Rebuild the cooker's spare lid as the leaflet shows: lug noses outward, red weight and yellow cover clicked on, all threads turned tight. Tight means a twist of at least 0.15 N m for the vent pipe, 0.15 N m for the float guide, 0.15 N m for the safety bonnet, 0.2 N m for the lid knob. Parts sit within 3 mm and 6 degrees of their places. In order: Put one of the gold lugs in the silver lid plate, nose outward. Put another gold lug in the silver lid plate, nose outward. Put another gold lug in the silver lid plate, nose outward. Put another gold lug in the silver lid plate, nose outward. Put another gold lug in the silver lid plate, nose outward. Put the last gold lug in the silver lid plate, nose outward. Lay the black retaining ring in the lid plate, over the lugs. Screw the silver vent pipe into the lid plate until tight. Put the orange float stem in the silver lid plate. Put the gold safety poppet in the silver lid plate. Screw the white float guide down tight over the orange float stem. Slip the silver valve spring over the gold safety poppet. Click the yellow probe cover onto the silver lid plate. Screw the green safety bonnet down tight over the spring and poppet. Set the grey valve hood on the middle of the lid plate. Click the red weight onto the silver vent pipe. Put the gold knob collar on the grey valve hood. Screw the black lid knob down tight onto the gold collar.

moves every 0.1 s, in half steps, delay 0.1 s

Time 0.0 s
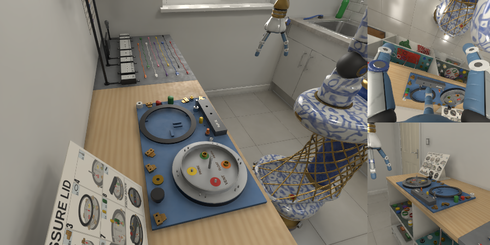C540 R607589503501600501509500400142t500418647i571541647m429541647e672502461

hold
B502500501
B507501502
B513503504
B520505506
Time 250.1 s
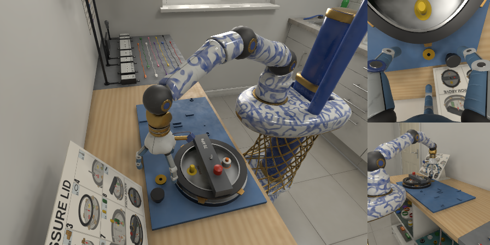C540 R485633361500600500458500409121t500432647i560535647m440534647e545552414

R500506500500498500500t500504500i490494500m510494500
R500506500t500506500i490494500m510494500
R500508500t500508500i490494500m510494500
R498508500500498500500t500509500i490494499m510494499
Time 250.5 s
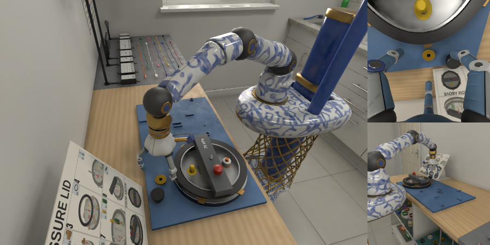C540 R485635361500600500459500409099t500438647i548528647m452527647e545552413

R498508500t500509500i490494495m510494495
R500508502t500508500i490494491m511494491
R500508502500498500500t500508499i489494487m511494487
R498508500t500509497i496498494m504498494
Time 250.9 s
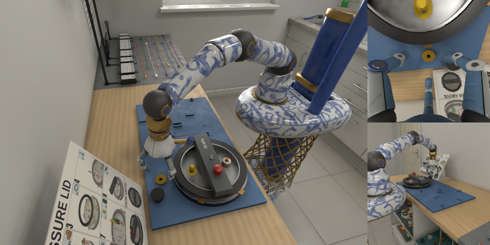C540 R485637361500600500460500408071t500449647i535520642m466520642e545553413

R498510500500498500500t500512492i497498495m503498495
R500510500t500512490
R500510500500498500500t500510491i499499499m501499499
R498510500t500508498i492496496m507496496
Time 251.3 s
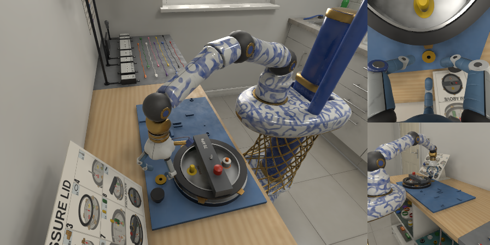C540 R485639361500600500461500408052t500463640i528516634m472516634e544555413

R498510500500498500500t500498500i500500499m500500499
R500510500t500500497
R500510500500498500500t500499497i503502501
R500512500
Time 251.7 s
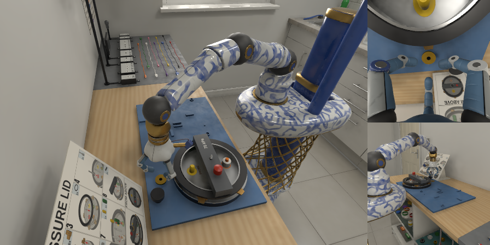C540 R485641361500600500462500407046t500467636i526515632m474515632e544556413

R498512500500498500500t500501499
R498512500
R500510500500498500500
R500510500
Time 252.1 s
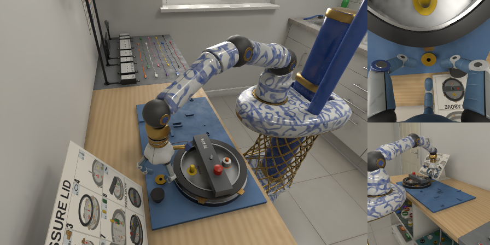C540 R484644361500600500464500407047t500468633i527516632m472516632e543558412

R498510500498498500500
R498510502
R500508502500498500500
R500508500
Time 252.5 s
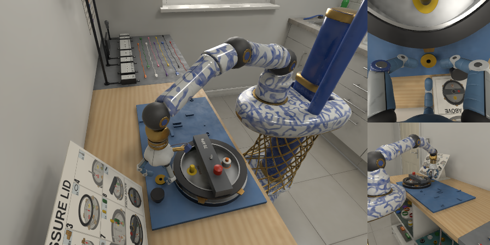C540 R484646361500600500465500406047t500468633i527516632m472516632e543559413

R500508500
R500508500
R500506500
R500504500500498500500
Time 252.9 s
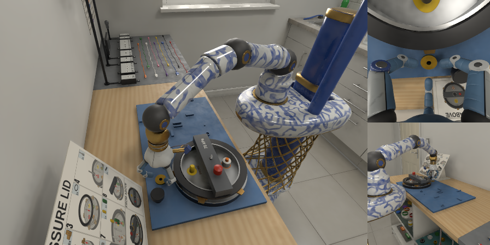C540 R484648361500600500466500406047t500468633i527516632m472516632e542560412

hold
R500500500
hold
hold
R498504500
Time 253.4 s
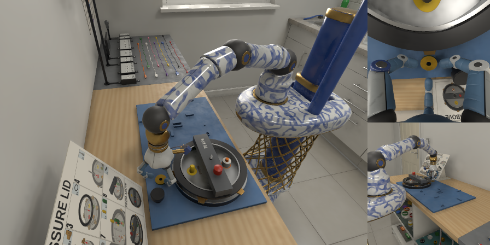C540 R484649361500600500466500406047t500468633i527516632m472516632e542561412

R496510499
R498518500
R500526502
R500526502
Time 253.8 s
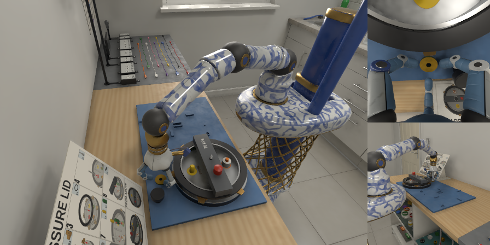C540 R484652361501600500466500406047t500468633i527516632m472516632e542562412

R500520500
R500510500
hold
Rt500499500
hold
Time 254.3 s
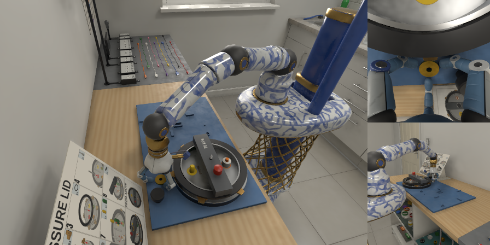C540 R483655361500600500466500406047t500468632i527516632m472515632e541565411

Rt500502500i498499500m502499500
Rt500504500i496498500m504498500
hold
Ri496498500m504498500
Rt500506500i496498500m504498500
Ri496498500
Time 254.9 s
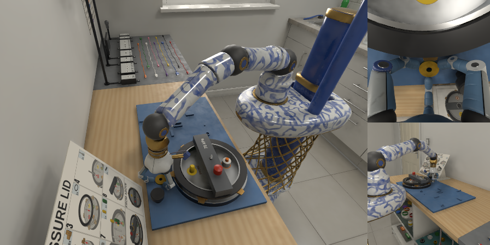C540 R483655361500600500466500406039t500472632i523514632m476513632e541565411

Ri500500501m504498500
Rt500498500i500499500m500500501
Rt500501499i496497498m504498498
Rt500505497i491494495m508496495
Rt500508496i489493493m510494494
R500494500
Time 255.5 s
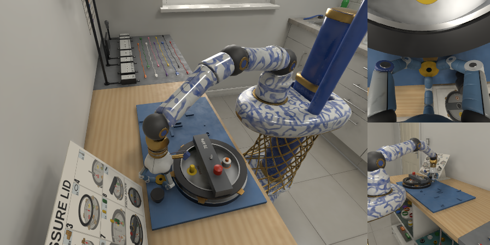C540 R483655361500600500466500406033t500475632i522512632m479512632e541565411

R500488500i490494495
R500484500
R500480500
R500474500i491495495
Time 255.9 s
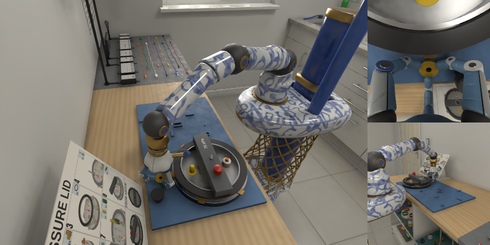C540 R483653361500600500466500406033t500475632i521512632m479511632e542564412

R502468500500502500500
R511460504500508500500
R523454506500518500500
R543448510500534500500
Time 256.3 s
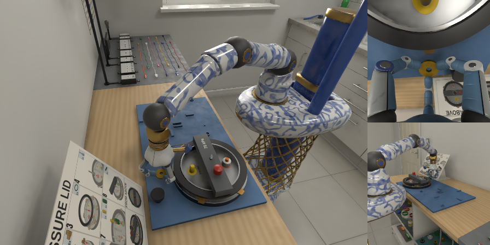C540 R485645361500600500462500407033t500475632i521512632m479511632e543559412

R561446513500552500500
R584446518500570498500
R602450523500582498500
R609460524500590498500
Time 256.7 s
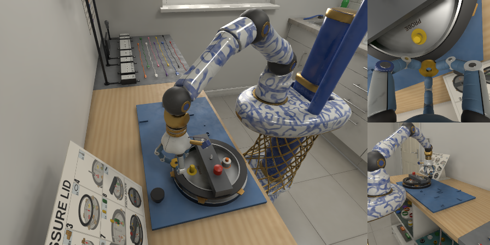C540 R497636364500600499433499426033t500475632i521512632m479511632e552540415

R609468524503590496500e587426504
R594480519503576496500
R574492516500562498500
R549500511500542498500
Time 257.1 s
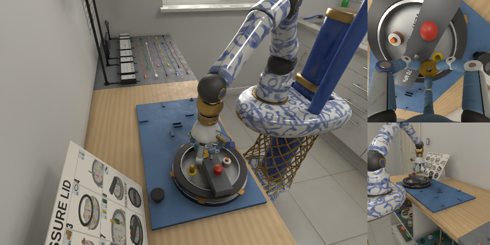C540 R519629369499600499402499480033t500475632i521512632m479511632e570523417

R531504508502526498500
R514504503502512498500
hold
hold
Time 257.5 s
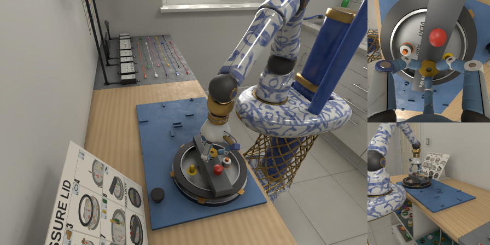C540 R527629370500600500400500503033t500475632i521512632m479511632e575520418

R500502500
R500506500
R500508500
R500506500i492494496
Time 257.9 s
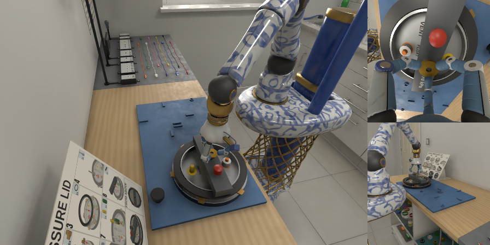C540 R527630370500600500400500502033t500475632i521512632m479511632e575520417

R500506502
R500506502
R502506498
R503504494
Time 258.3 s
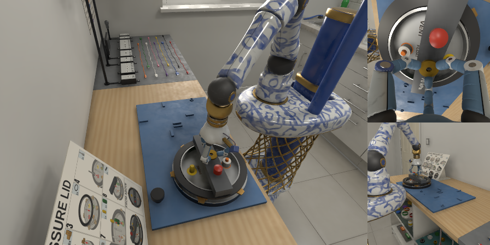C540 R527632370500600500400500502033t500475632i521512632m479511632e574521417

R500508498
R500510502
R500512502
R500512500
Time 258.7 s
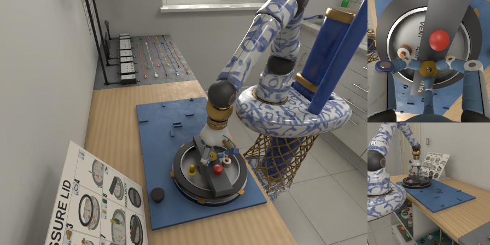C540 R527634370500600500400500502033t500475632i521512632m479511632e574522416

R500508500
hold
hold
R500504500t500504498i495497498m505497498
R500508500t500499500i499500500m501500500
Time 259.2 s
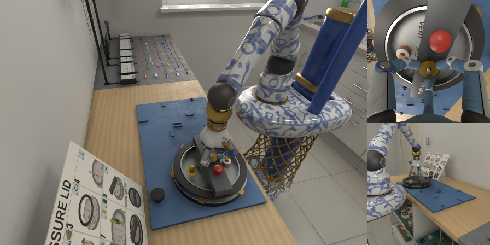C540 R527635370500600500400500502033t500475632i521512632m479511632e573522415

Ri501500500m499500500
Rt500498500i502501501m499501500
R500500500t500498500i503502501m498501500
R500496500t500497500i503502501m498502500
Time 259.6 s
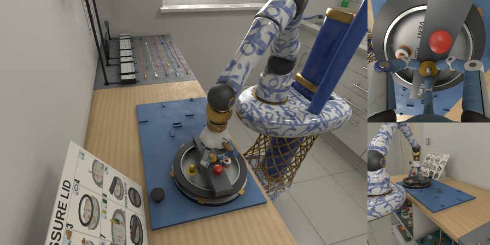C540 R527636370500600500400500502035t500473632i522512632m478512632e573523415

R500488500t500493503i508505504m492505504
R500480502t500493504
R500476502m494504504
R500478500
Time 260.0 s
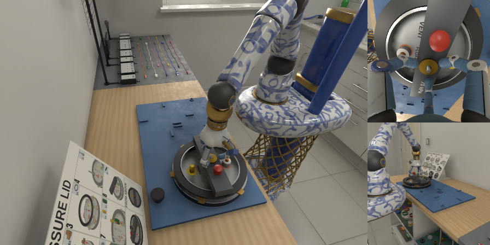C540 R527634370500600500400500502046t500468634i527515634m473515634e574522416

Rt500499501i501501501
R500496500
hold
hold
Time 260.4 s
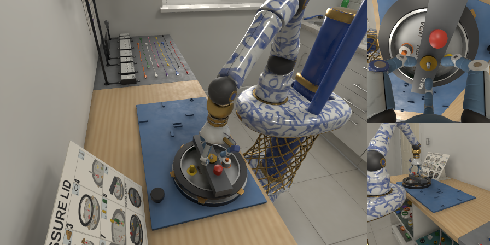C540 R527631370500600500400500502054t500465637i531518637m470517637e575521417

Rt500499500
Rt500489504i509505504m491506504
Rt500465506i530518507m469518507
Rt500441497i547527501m453527501
Rt500441487i551530490m449529490
Ri535520487m465520487
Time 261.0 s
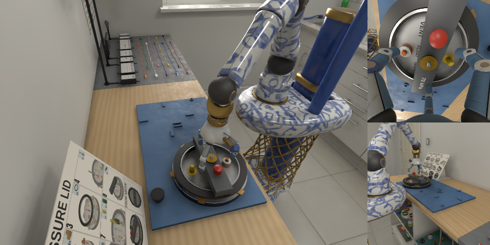C540 R527631370500600500400500502119t500430643i557533644m443533644e575521417

Rt500483489i521512487m479512487
hold
Rt500498498
R500498500
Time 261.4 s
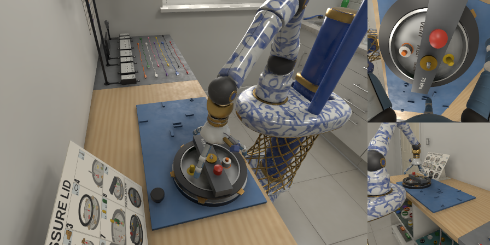C540 R527631370500600500400500502142t500392627i594554630m406554630e575521417

R500488500
R500476500
R500470500
R500472500
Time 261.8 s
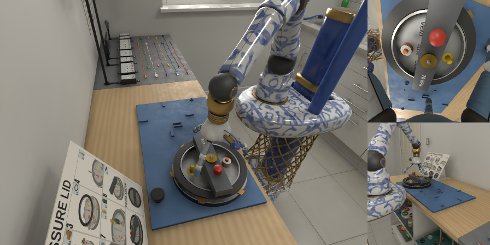C540 R527628370500600500400500502142t500391627i594555629m406554630e575520418

R500482502
hold
R500500500
hold
